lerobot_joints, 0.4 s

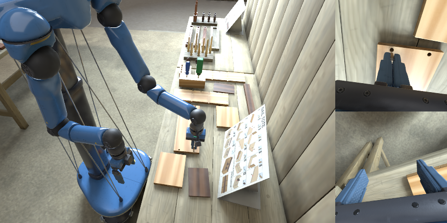R joints 5 -20 130 0 -103 -5, 326 -239 119, 12 -1 -99, 0 100 -1, 94. L joints -18 27 61 0 -89 118, 571 54 49, 0 0 -100, -98 -17 0, 6. Torso joints 716. Base. Camera 681 -659 993, -25 68 -69, 94 34 -1
{"right_j1.pos": 5.3, "right_j2.pos": -20.3, "right_j3.pos": 130.2, "right_j4.pos": -0.1, "right_j5.pos": -102.8, "right_j6.pos": -5.4, "right_grip.pos": 100, "left_j1.pos": -18.2, "left_j2.pos": 27.3, "left_j3.pos": 61.5, "left_j4.pos": 0.0, "left_j5.pos": -88.7, "left_j6.pos": 118.2, "left_grip.pos": 6, "t1.pos": 716.5, "forward.pos": 0.0, "left.pos": 0.0, "turn_left.pos": 0.0}

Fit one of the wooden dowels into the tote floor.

{"right_j1.pos": 5.3, "right_j2.pos": -20.2, "right_j3.pos": 130.1, "right_j4.pos": -0.1, "right_j5.pos": -102.8, "right_j6.pos": -5.4, "right_grip.pos": 100, "left_j1.pos": -18.7, "left_j2.pos": 28.3, "left_j3.pos": 58.6, "left_j4.pos": 0.0, "left_j5.pos": -86.8, "left_j6.pos": 118.7, "left_grip.pos": 0, "t1.pos": 716.5, "forward.pos": -0.1, "left.pos": 0.0, "turn_left.pos": 0.0}
